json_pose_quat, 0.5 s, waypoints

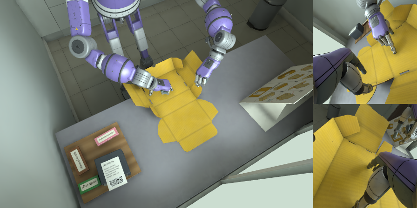R 511 -36 12, 1 0 -100, 26 97 0, 73, tips 15 -14 122, 15 106 124, 6 43 74, -10 40 66. L 600 133 107, 23 -3 -97, -27 96 -9, 17, tips 15 -24 125, 15 -69 125, 6 -43 75, -10 -40 67. Base. Camera 920 -320 935, -35 22 -91, 48 88 3
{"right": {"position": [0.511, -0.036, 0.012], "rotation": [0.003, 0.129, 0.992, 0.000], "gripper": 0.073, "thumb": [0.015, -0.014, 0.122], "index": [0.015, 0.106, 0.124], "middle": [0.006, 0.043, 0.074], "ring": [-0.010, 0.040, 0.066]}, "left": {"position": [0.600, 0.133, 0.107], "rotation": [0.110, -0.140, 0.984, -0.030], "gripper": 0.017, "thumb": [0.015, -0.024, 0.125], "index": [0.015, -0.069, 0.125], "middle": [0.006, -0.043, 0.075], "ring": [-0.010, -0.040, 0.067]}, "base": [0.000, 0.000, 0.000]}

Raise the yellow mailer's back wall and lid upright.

{"right": {"position": [0.509, -0.038, 0.001], "rotation": [0.000, 0.128, 0.992, -0.001], "gripper": 0.058, "thumb": [0.013, -0.008, 0.123], "index": [0.016, 0.101, 0.125], "ring": [-0.010, 0.040, 0.067]}, "left": {"position": [0.603, 0.133, 0.076], "rotation": [0.107, -0.129, 0.985, -0.030]}}
